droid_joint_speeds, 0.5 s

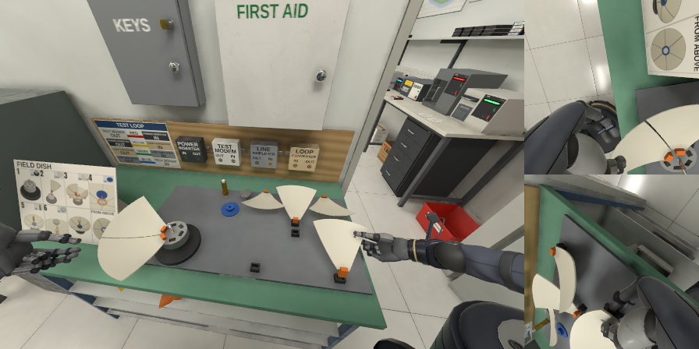R joints 75 110 -120 110 -3 26 -147, 366 -432 951, 63 78 -1, 30 -25 -92, 0, tips 15 39 124, 24 51 125, 6 52 125, -10 41 57, -22 42 52. L joints 62 70 -53 87 -77 95 -69, 507 364 1050, 4 -86 -50, 9 -50 86, 26, tips 15 -26 125, 23 -68 126, 7 -67 125, -10 -40 66, -21 -39 60. Torso joints 743. Base. Camera 133 -26 1468, 76 -24 -61, -30 -95 0

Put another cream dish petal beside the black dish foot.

[-0.19, 0.09, 0.30, 0.09, -0.14, 0.03, 0.24, 1.00, 0.000, 0.000, 0.000, 0.000, 0.000, 0.000, 0.000, 0.000, 0.000, 0.000, 0.000, 0.000, 0.000, 0.000, 0.000, 0.00, 0.00, 0.00, 0.00, 0.00, 0.00, 0.00, 0.73, 0.000, 0.000, 0.000, 0.000, 0.000, 0.000, 0.000, 0.000, 0.000, 0.000, 0.000, 0.000, 0.000, 0.000, 0.000, 0.000, 0.000, 0.000, 0.000]
